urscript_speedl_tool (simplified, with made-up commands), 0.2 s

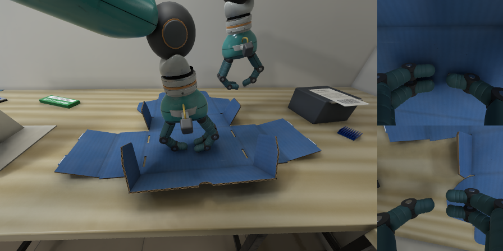R 158 158 441, 22 98 2, -97 22 -4, 14, tips 0 -16 130, 12 15 130, -12 15 131. L 7 243 258, 14 99 2, -99 14 -4, 14, tips 0 16 128, 12 -15 130, -12 -15 130. Base. Head 0 34. Camera 1046, 0 56 83, 100 0 0

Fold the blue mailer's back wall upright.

right: speedl(in_tool([-0.017, 0.031, 0.077, 0.00, -0.03, -0.08]), a=5)
right: rq_move(225)
right: set_thumb([0.000, 0.000, 0.000])
right: set_index([0.000, 0.000, 0.000])
right: set_middle([0.000, 0.000, 0.000])
left: speedl(in_tool([0.000, 0.000, 0.000, 0.00, 0.00, 0.00]), a=5)
left: rq_move(200)
left: set_thumb([0.000, -0.006, -0.001])
left: set_index([0.000, 0.000, 0.000])
left: set_middle([0.000, 0.000, 0.000])
set_base([0.000, 0.000, 0.00])
set_head([0.00, 0.00])
